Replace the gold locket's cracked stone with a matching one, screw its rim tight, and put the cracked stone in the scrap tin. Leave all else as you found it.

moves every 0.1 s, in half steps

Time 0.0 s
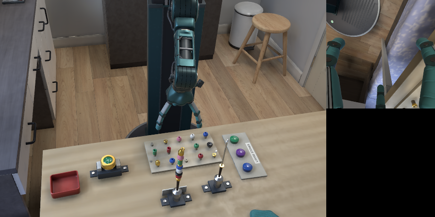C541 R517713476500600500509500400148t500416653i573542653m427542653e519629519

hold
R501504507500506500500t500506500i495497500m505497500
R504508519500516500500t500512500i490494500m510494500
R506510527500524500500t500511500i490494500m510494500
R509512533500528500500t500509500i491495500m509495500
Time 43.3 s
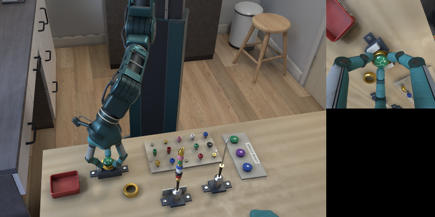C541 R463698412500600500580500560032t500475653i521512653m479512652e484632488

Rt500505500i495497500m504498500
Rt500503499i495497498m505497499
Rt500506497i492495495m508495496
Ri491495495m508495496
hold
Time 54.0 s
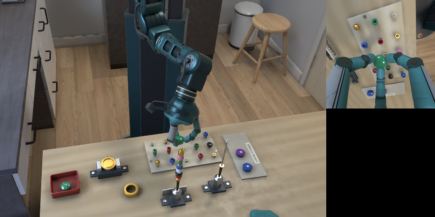C541 R513692429501600500554499584024t500479652i518510652m483510652e491634502

R402500468500518503500
R402502468500516503500
R404502467499516501500
R402500465499516501500
R402500465499516501500
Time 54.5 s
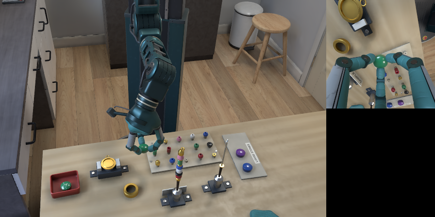C541 R486693420501600500567499574024t500479652i518510652m483510652e488634498

R404500467500516503500
R415500473500516503500
R430500478499516501500
R451500483499516501500
R468500489499516501500
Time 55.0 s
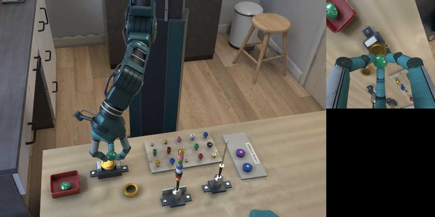C541 R465693413501600500578500563024t500479652i518510652m483510652e484632490

R485500495
R496498498
R500500500501500501500
R500500500
hold
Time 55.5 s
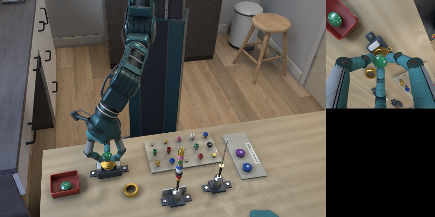C541 R462693412500600500581500559024t500479652i518510652m483510652e484632488

hold
R501506501
R501514501
R501522501
R500526500
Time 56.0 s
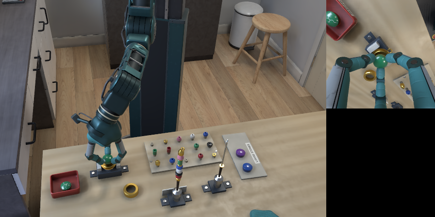C541 R463696412500600500580500559024t500479652i518510652m483510652e484632488

R500520500
R500510500t500506498i492495496m508495496
Rt500502499i497498499m503498499
Rt500499500i501500500m499500500
R500500500t500499500i501501500m499501500
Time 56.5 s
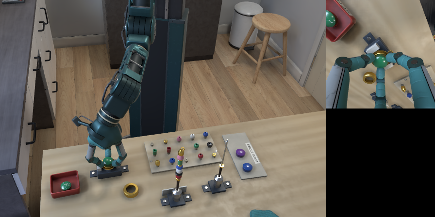C541 R463698412500600500580500559027t500478652i519511652m481511652e484632488

Rt500498500i502501500m499501500
Rt500498500i502501500m498501500
Rt500496500i503502500m497502500
Rt500497500i503502500m496502500
hold
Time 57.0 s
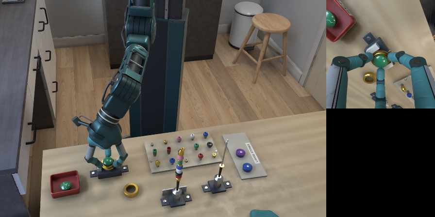C541 R463698412500600500580500559034t500474652i522513652m478513652e484632488

R500498500t500498500i503502500m497502500
R500490500t500492500i507504500m493504500
R503482497t500491500i508505500m492505500
R513476485
R526476473
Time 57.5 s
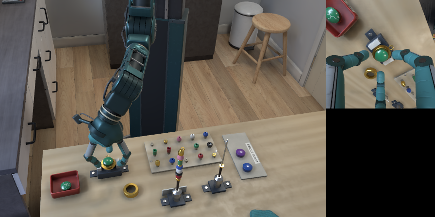C541 R465694410500600500580500559054t500465652i531518652m469518652e484631487

R541484456
R554496444
R560504438
R557510444
R538526462
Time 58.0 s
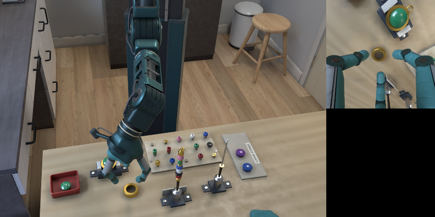C541 R478694397500600501580500559056t500464652i531518652m469518652e489626472

R519540479
R507536493
R501524499499500499500
R499512501
hold
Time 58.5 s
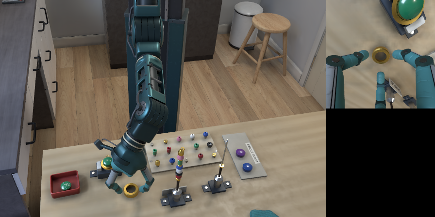C541 R481702394500600500580500559056t500464652i531518652m469518652e490623467

hold
R500508500
R500516500
R500524500
R499530501
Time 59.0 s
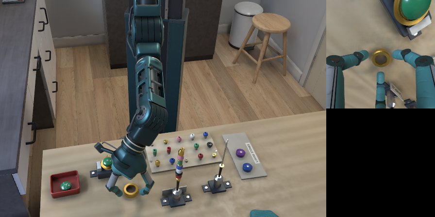C541 R481706394500600500580500559056t500464652i531518652m469518652e490622465

R499524501
R500512500t500502500i498499500m502499500
Rt500507500i493496500m507496500
R500502500t500511500i490494500m510494500
Rt500501500i497498499m503498499
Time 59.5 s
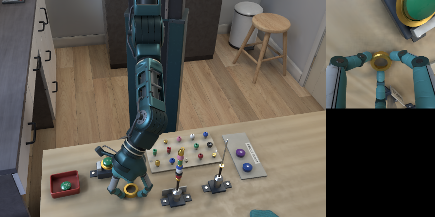C541 R481709394500600500580500559041t500472652i525515653m475515653e490621463

Rt500505498i492495497m508495497
Rt500510496i486492494m514492494
Rt500513495i483490492m517490492
Rt500511496i484491493
hold
R500498500m516491493
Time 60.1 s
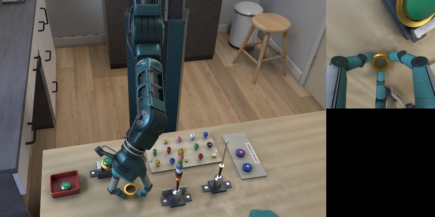C541 R480709394500600500580500559038t500473651i524514651m476514651e490621463

R500490500i484491493
R500478500500498500500
R500460500500488500500
R499444501500476500500
R493430510500472500500
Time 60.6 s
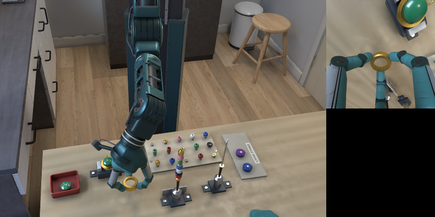C541 R480699394500600500573500569038t500473651i524514651m476514651e489624469

R482426519500472500500
R463452537500470500500
R444482555500470500500
R434498564500470500500
R437504561500470500500
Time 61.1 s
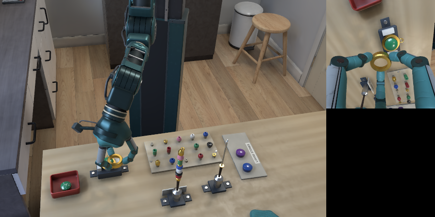C541 R467690407500600500551500586038t500473651i524514651m476514651e484631487

R457522542500472500500
R477536522500474500500
R491532508501484501500
R499520501501494501500
R500512500
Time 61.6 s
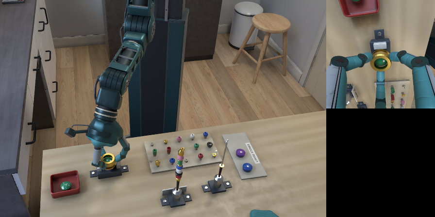C541 R463697412500600501537500593038t500473651i524514651m476514651e483633493

R500508500
R500506500
R500504500
hold
hold
R499502499500510500500
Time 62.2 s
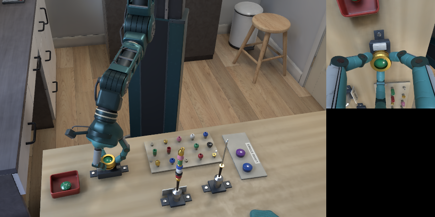C541 R463698412500600500537500593038t500473651i524514651m476514651e483633492

R499502499500522500500
R500502500500540500500
R500502500500560500500
R501502499500582500500i483492493m517492493
R501502499500598500500i483492493m517492493
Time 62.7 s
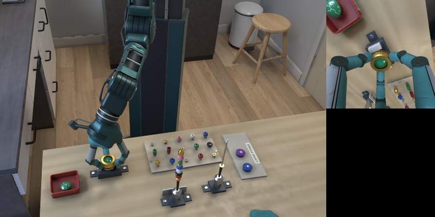C541 R463698412500600500569500573038t500473651i524514651m476514651e484632489

R501502499500604500500i483492493m517492493
R501502499500606500500i483492493m517492493
R500502497501606499500i483492493m517492493
R500502497501606499500i483492493m517492493
R500502497501606499500i483492493m517492493
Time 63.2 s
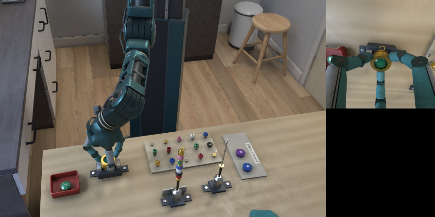C541 R463698412500600499596500473038t500473651i524514651m476514651e484626472

R500502497501606499500i483492493m517492493
R500502497501606499500i483492493m517493493
R500502497501606499500i483492492m516493493
R500502497501606499500i483492492m516493493
R500502497500606497500i483492493m517493493
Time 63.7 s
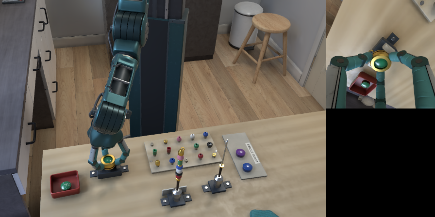C541 R463698412499600500530500404038t500473651i524514651m476514651e478614455

R500502497499606499500i483492493m517493493
R500502497499606499500i483492493m517493493
R500502497499608499500i483492493m517493493
R500502497497608497500i483492493m517493493
R499502499497606497500i483492493m517493493
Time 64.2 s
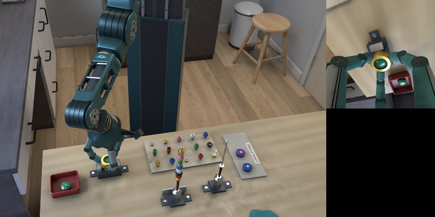C541 R463698412498600500443499418038t500473651i524514651m476514651e470614456

R499502499497606497500i483492493m517493493
R500502497499608499500i483492493m517493493
R499502499499608499500i483492493m517493493
R499502499496606498500i483492493m517493493
R499502499497606500500i483492493m517493493
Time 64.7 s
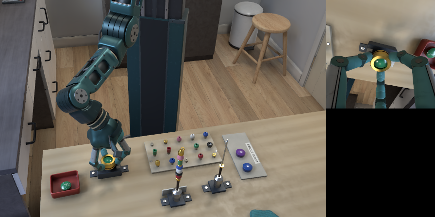C541 R463698412499600501401499513038t500473651i524514651m476514651e471625473

R499502499497608500500i483492493m517493493
R499502499497608500500i483492493m517493493
R499502499497606500500i483492493m517493493
R499502499497604500500i483492493m517493493
R500502500499598501500i483493493m517493493
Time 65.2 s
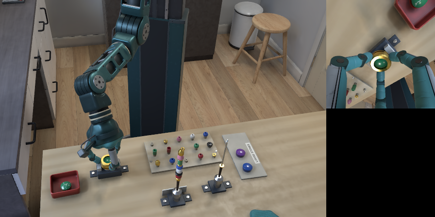C541 R463698412500600501458499591038t500473651i524514651m476514651e478632489

R500502500499586501500i483493493m517493493
R499502499497564500500i483493493m517493493
R499502499497544500500i483493493m517493493
R500502497499522501500i483493493m517493493
Ri483493493m517493493
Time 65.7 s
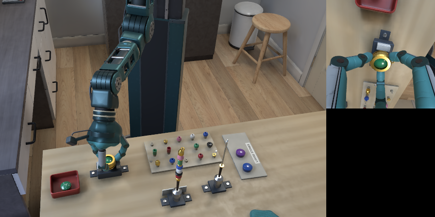C541 R463698412500600500509500600038t500473651i524514651m476514651e482633493

Ri483493493m517493493
R499502499500500500500i483493493m517493493
Rt500508497i487494495m513495495
R499500499t500503500i496498499m505498499
R500498500500496500500t500499500i501500500m499500500
R501496499500484500500t500499500
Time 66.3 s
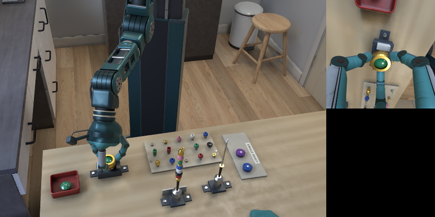C541 R463698412500600500509500600039t500472652i524514652m475514652e482633493

R499496499500470500500t500498500i501501500m499501500
R499496499500450500500t500498500i501501500m498501500
R500498500500430500500t500497500i502501500m498501500
R500500500500412500500t500498500
R499500499500398500500t500498500i502501500m498501500
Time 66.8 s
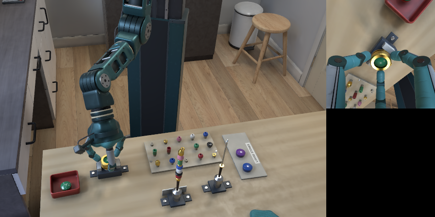C541 R463698412499600501456499590046t500468652i527516652m473516652e478632489

R499498499499392499500t500498500i502501500m498501500
R499500499499390499500m498501500
R499500499500390500500t500498501i502501501
R499500499500390500500
R500500500501392499500
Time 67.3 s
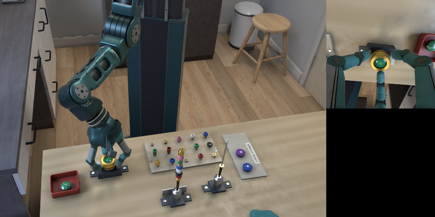C541 R463698412499600499402499518051t500466652i529517652m471517652e471625473

R500498500501392499500
R500498497500392500500
R501500499500392500500
R501500499500390500500
R501498499500390500500
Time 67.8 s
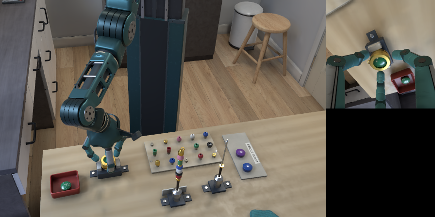C541 R463698412500600499443500418052t500465653i530517653m470517652e470613456

R501498499500392500500
R501500501501392501500
R500500500499392501500
R500500500499392501500
R501500501500392500500
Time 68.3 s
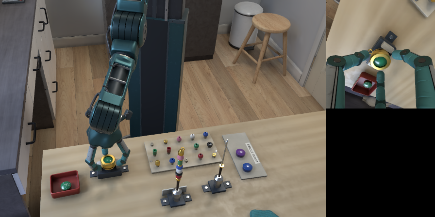C541 R463698412501600499532499405052t500465653i530517653m470517652e479616457

R501500501500392500500
R501502501499392501500
R501502501500392503500
R500500503500390503500
R501500501500390500500
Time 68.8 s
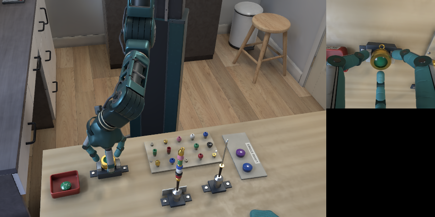C541 R463698412500600500600500490052t500465653i530517653m470517652e484627475

R501500501500392500500
R499500501499394499500t500502500i498499500m501499501
R499500501499402499500t500504499i494497498m504498499
R499500501499414501500t500501500i499499500m501499500
R500502500499434501500
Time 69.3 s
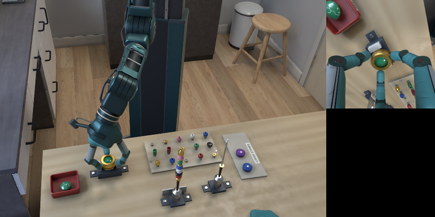C541 R463697412500600501571499570047t500468652i527516652m472516652e484632490

R499504499500456500500
R497504500500478500500
R500502500
hold
hold
Rt500503500i497498500m502499500
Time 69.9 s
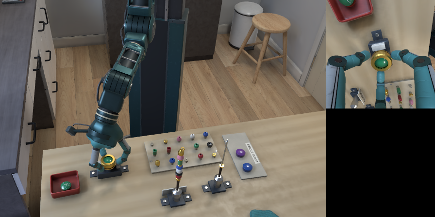C541 R463698412500600500549500587049t500467652i528516653m472516652e483633492

R499500501500502500500t500505500i495497500m504498500
R500500500500510500500t500505500
R500500500500520500500t500505500i495497500m504498500
R501500499500538500500t500502499i496498498m503498499
R501500499500558500500t500507497i489494495m509495496
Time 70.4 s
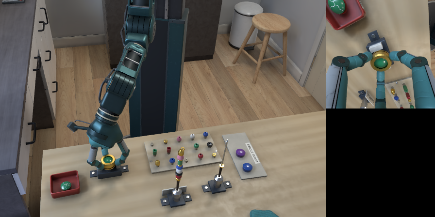C541 R463698412500600500563500578041t500472653i525514653m475515653e483632491

R501500499500580500500t500510496i485491493m514492494
R501500499500596500500t500511496i484491493m515492494
R501500499500604500500t500512495i483490492m516491493
R501498499500604500500t500513495i482489492m516491493
R500498497501604499500
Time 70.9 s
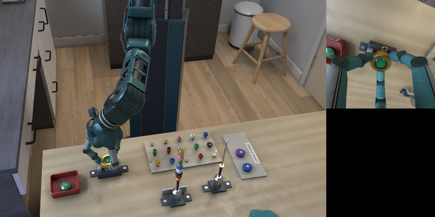C541 R463698412500600499600500492038t500473652i524514652m476514652e484628478

R500498497501604499500
R500498497501604501500
R500498497501604499500
R500498497501604499500
R500498497501604499500
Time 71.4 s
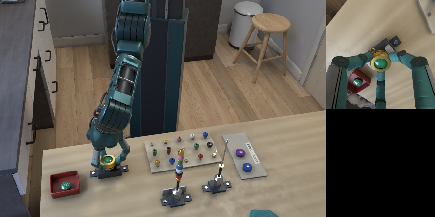C541 R463698412500600500549500413038t500473652i524514652m476514652e480618459

R500498497500604500500
R500498497499604499500
R500498497500604497500
R500498497500604497500
R499498496499604499500
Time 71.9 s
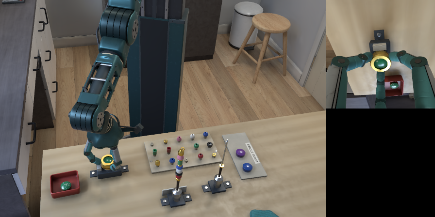C541 R463698412499600500454500411038t500473652i524514652m476514652e472612453

R499498499499604499500
R499498499499604499500
R499498499499604499500
R499498499499604499500
R499498499497604500500
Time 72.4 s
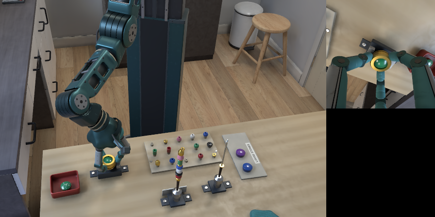C541 R463699412499600501401500488038t500473652i524514652m476514652e469621466

R499498499497604500500
R499498499497604500500
R499498499497604500500
R499498499497604500500
R499498499497604500500
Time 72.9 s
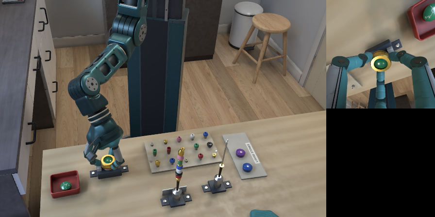C541 R463699412500600501435499576038t500473652i524514652m476514652e475630484

R500498500499602501500
R500498500499594501500
R500498500499582499500
R500498500499562499500
R500498500500542500500t500511496i485491493m514492494
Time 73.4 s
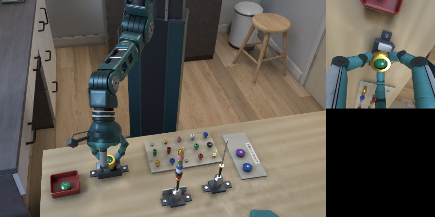C541 R463699412500600500500500600038t500473652i524514652m476514652e481633493

R501498499500522500500t500508497i488492495m511494495
R501498499500508500500i488492495
Rt500509497i487491495m512493495
Rt500511496i485490493m514492494
R500498500t500509497i488492495m511493495
Rt500503499i496497499m504498499
R500496500500496500500t500499500i501500500m499500500
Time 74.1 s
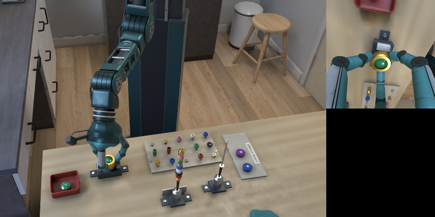C541 R463698412500600500510500599039t500473652i524514653m476514652e482633493

R500494500499484501500t500498500i501501500m499501500
R500494500500470500500t500498500i501501500m499501500
R500498503500450500500t500497500i501501500m498501500
R499502501500430500500t500495500i504502500m496502500
R500502500500412500500
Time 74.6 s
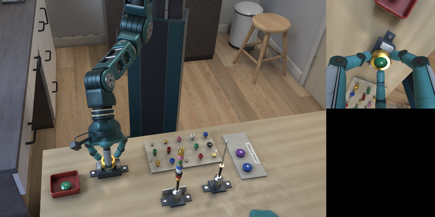C541 R463698412500600500473500596047t500469652i527516653m472516652e480632491

R500500500500398500500t500497500
R499500499500392500500
R497500497500390500500t500499500
R499500499500390500500
R500500500500392500500
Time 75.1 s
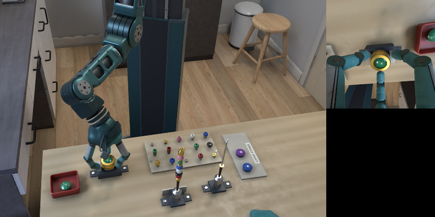C541 R463698412499600499408500538052t500466652i530517653m470517652e472627477

R500500500501392499500
R500498500503392500500
R501498499501392501500
R501500499500390500500
R501500499500392500500
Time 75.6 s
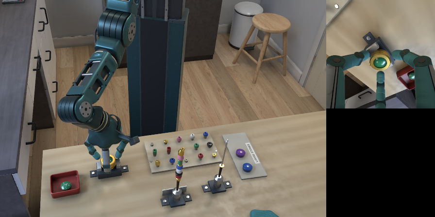C541 R463698412500600500427499432053t500465652i530517653m470517652e469616458

R500498500500392500500
R500498500500392500500
R501500499500390500500
R503500500500392500500
R501500501501392501500
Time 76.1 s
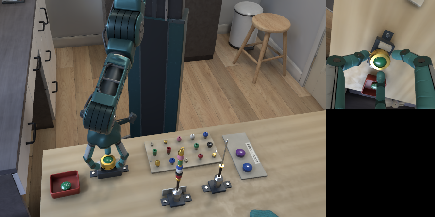C541 R463698412501600500521499402053t500465652i530517653m470517652e477614455

R500500500500392503500
R500500500499392501500
R501500501500392500500
R500500503500390500500
R499500501500392500500
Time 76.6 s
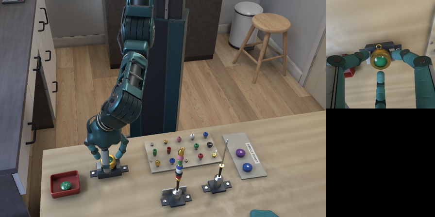C541 R463698412501600500591499459053t500465652i530517653m470517652e484625471

R501500501500392500500
R501500501499392501500
R500502503499394501500t500502500i498499499m502499500
R499502501500402500500t500503499i494497498m504497499
R499500501499414499500t500501500i499499499m501499500
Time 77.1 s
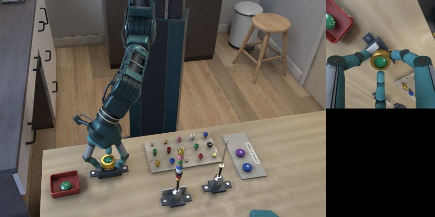C541 R463698412500600501578499563049t500467652i528516652m472516652e484632488

R500502500497434500500t500504499i494497498m505497498
R499504499499456501500t500500501i502501501m499501501
R499504501500476500500
Ri503502501
R500500500
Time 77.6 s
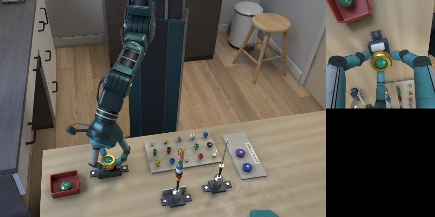C541 R463698412500600500550500587048t500468653i528516652m472516653e483633492

hold
Rt500503500i497499500m503498500
Rt500505500i496497500m505497500
R500500500500504500500t500505500
R500500500500510500500t500505500i496497500m505497500
R500500500500520500500t500502499i497498499m504498498
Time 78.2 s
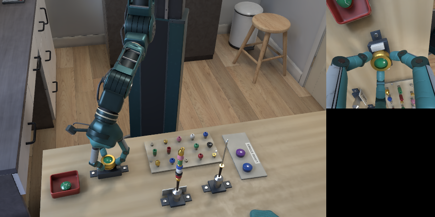C541 R463698412500600500553500585041t500472653i526515653m475514653e483633492

R500500500500538500500t500508497i490494496m511494495
R500502500500558500500t500513495i484491493m517490492
R500500500501580499500t500515494i482490492m519489491
R500500500501596499500t500512495i485492493m516491493
R500500500501602501500t500510496i487493495m514492494
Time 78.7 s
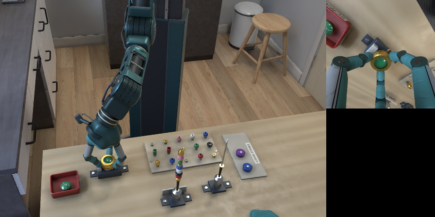C541 R463698412501600500588499547038t500473652i524514652m476514652e484631484

R501500499501604501500t500511495i486492493m515491493
R501500499500604500500t500513495i484491493m517490492
R500500500500602500500t500514495i483490492m518490492
R501500499501602499500
R500500497501602499500
